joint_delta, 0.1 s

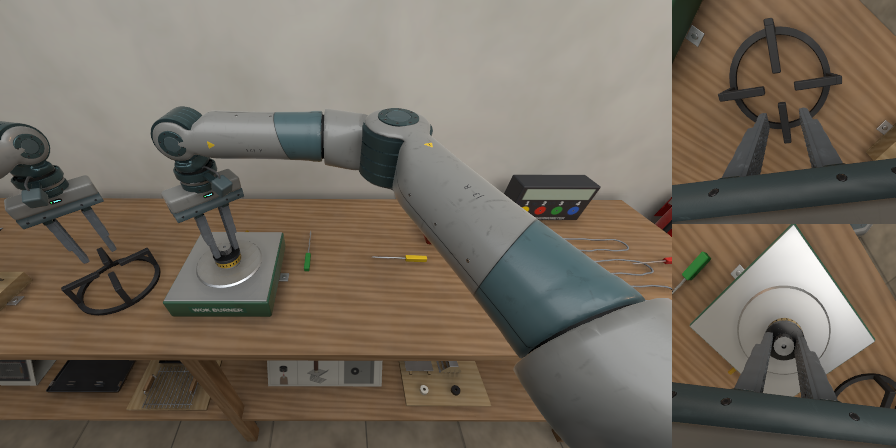R joints 95 0 -90 75 -86 91 -132, 622 111 108, 0 0 -100, -45 89 0, 31. L joints 92 46 -89 75 -90 92 -122, 706 399 87, 0 0 -100, -50 87 0, 42. Torso joints 693. Base. Head -15 40. Camera 139 -19 547, 74 -19 -65, -25 -97 0

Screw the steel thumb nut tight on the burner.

R504499494497506495802491 B500500500 E500500
